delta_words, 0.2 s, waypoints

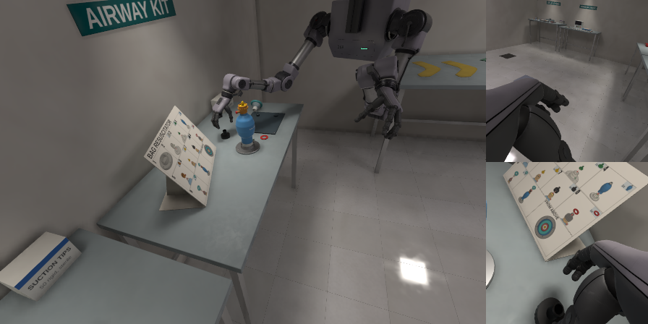R -171 560 1115, 4 100 -4, -81 1 -58, 74, tips 15 2 125, 25 91 125, 5 91 125, -11 40 67, -27 37 60. L 389 411 679, -62 74 -26, -39 0 92, 96, tips 15 12 123, 26 -105 124, 5 -106 125, -16 -106 122, -40 -102 103. Base. Camera 654, -7 60 80, 99 12 0

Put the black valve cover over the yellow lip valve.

R left 10 down 24 away 10 tipaway 3 ccw 4 tipleft 3 close 1t500500500i500500500m500499500r500500500l500500500 L right 1 down 1 B499500500
